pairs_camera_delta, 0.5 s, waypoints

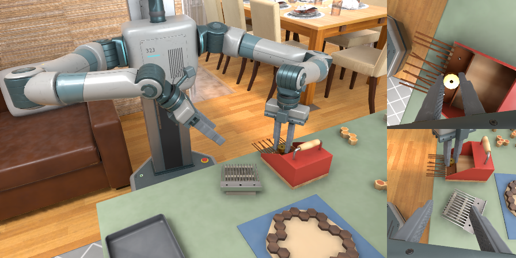R 65 12 852, 67 51 54, 27 51 -82, 71. L 307 62 984, 7 84 54, 81 27 -52, 28. Camera 653, -7 -84 -55

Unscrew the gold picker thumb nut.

R: position x=+0 y=+0 z=+0 | L: position x=+0 y=+0 z=+1 rotation rx=-4.7 ry=-58.1 rz=-37.9 grip=-28
